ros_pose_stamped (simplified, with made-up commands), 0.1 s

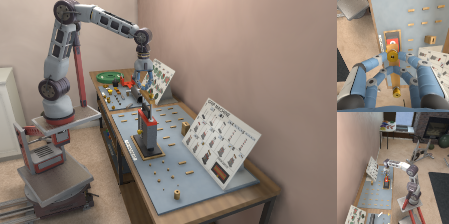R 707 288 356, 0 0 -100, 46 89 0, 19, tips 18 -18 146, 18 17 146, -18 5 145, -18 -4 145. Base. Camera 1613 -484 798, -61 65 -44, 72 70 4
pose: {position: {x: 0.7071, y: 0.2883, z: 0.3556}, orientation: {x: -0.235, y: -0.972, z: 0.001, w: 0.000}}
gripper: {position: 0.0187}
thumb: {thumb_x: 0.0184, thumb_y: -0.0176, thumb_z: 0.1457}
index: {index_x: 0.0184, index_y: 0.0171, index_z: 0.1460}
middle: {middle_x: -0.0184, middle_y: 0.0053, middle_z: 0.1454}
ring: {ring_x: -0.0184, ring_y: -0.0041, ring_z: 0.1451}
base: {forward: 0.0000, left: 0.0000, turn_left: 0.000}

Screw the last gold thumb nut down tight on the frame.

pose: {position: {x: 0.7003, y: 0.2810, z: 0.3565}, orientation: {x: -0.479, y: -0.878, z: 0.000, w: 0.000}}
gripper: {position: 0.0041}
thumb: {thumb_x: 0.0184, thumb_y: 0.0066, thumb_z: 0.1343}
index: {index_x: 0.0184, index_y: -0.0200, index_z: 0.1250}
middle: {middle_x: -0.0184, middle_y: -0.0276, middle_z: 0.1224}
ring: {ring_x: -0.0184, ring_y: 0.0288, ring_z: 0.1221}
base: {forward: -0.0001, left: 0.0000, turn_left: 0.000}
